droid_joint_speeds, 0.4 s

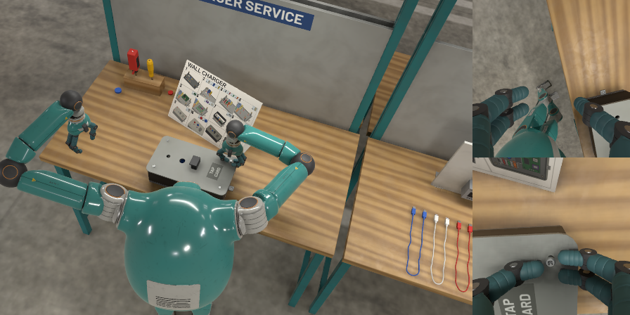R joints 74 56 -59 113 -96 94 -4, 412 -161 96, 0 1 -100, -26 -97 -1, 15, tips 0 -17 129, 12 15 130, -12 15 130. L joints 76 113 -41 119 -59 103 1, 288 398 318, 0 0 -100, 84 -54 0, 55, tips 0 37 146, 12 -36 147, -12 -35 146. Torso joints 481. Base. Camera -729 -120 1737, 58 -3 -81, 6 -100 8

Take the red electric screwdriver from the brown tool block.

[0.15, 0.05, 0.03, 0.01, 0.16, 0.07, 0.02, 0.88, 0.000, 0.000, 0.000, 0.000, 0.000, 0.000, 0.000, 0.000, 0.000, 0.00, 0.00, 0.00, 0.00, 0.00, 0.00, 0.00, 0.56, 0.000, 0.000, 0.000, 0.000, 0.000, 0.000, 0.000, 0.000, 0.000, 0.000, 0.000, 0.000, 0.000]
